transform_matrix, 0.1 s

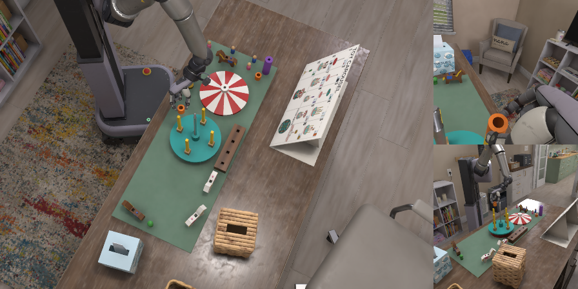R 253 -450 234, 5 -57 -82, -100 -8 -1, 12, tips 13 22 104, 13 55 105, 6 38 52, -9 36 47. Base. Camera 270 -1137 1671, 6 35 -93, 100 -8 4
matrix: 0.060 -0.997 0.051 0.253 -0.819 -0.078 -0.569 -0.450 0.571 -0.008 -0.821 0.234; gripper: 0.012; thumb: 0.013 0.022 0.104; index: 0.013 0.055 0.105; middle: 0.006 0.038 0.052; ring: -0.009 0.036 0.047
base: 0.000 0.000 0.000

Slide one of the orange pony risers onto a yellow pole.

matrix: -0.008 -1.000 -0.004 0.241 -0.816 0.008 -0.577 -0.463 0.577 -0.001 -0.816 0.224; gripper: 0.000; thumb: 0.014 0.032 0.101; index: 0.014 0.046 0.103; middle: 0.006 0.038 0.053
